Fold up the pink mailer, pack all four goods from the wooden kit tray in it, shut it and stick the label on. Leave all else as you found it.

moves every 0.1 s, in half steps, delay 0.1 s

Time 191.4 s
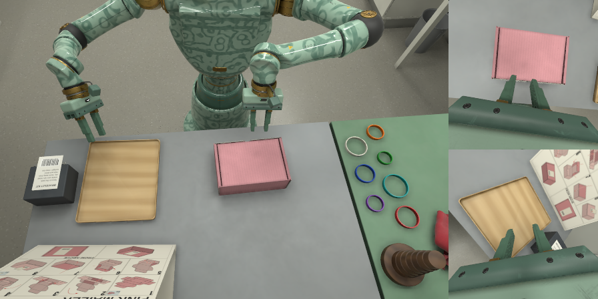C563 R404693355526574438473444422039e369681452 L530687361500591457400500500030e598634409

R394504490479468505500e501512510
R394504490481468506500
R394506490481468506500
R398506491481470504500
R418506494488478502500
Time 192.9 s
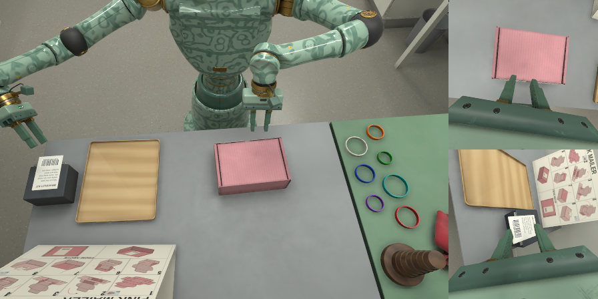C563 R363696350549558435507423436045e372682446 L530687360500591457400500500030e598634409

R505546511462502497500
R503544508462502497500
R505540495464502497500
R505534476470502496500
R505522464482500498500
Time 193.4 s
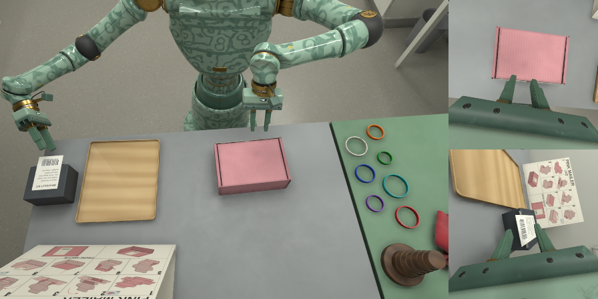C563 R364707350549533420503407463045e378698453 L530687361500591457400500500030e598634409

R505508460
R503500474
hold
hold
R500500502500502500485
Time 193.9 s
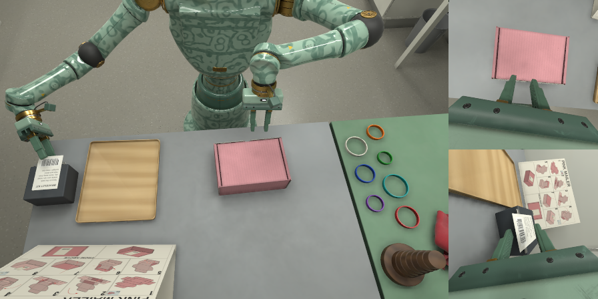C563 R364708344550531419503406466045e380698447 L530687361500590457400500500030e598634409

hold
R502498500500500500500
hold
hold
R500498502500500500470
hold
